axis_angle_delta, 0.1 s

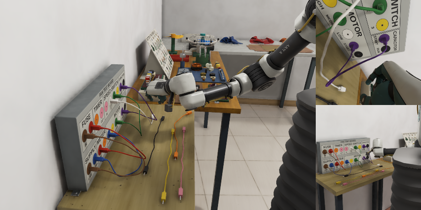R 355 -613 96, -26 -60 -76, 73 -64 25, 12, tips 15 27 124, 15 66 125, 6 43 74, -10 40 66, -21 39 59. Base. Camera 752 303 532, -37 -83 -42, -91 41 0

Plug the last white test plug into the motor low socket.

position: 0.5 -0.9 -2.0; rotation: -0.05 0.81 0.58 10.4; gripper: 1.3; thumb: 0.0 0.0 0.0; index: 0.0 0.0 0.0; middle: 0.0 0.0 -0.1; ring: 0.0 0.0 0.0; little: 0.0 0.0 0.0
base: 0.0 0.0 0.0
